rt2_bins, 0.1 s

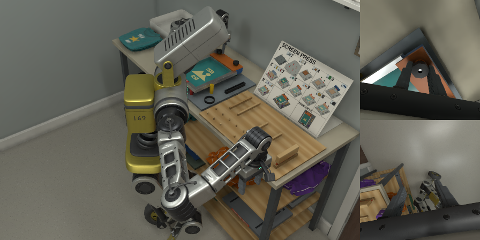R 298 -389 1056, 0 0 -100, -83 -56 0, 60. L 329 691 898, 0 0 -100, 97 -23 0, 31. Base. Camera 52 -1179 2051, 2 75 -66, 100 -3 -1

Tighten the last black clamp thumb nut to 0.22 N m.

0 128 128 128 128 128 128 116 128 128 128 128 128 90 195 128 128 128
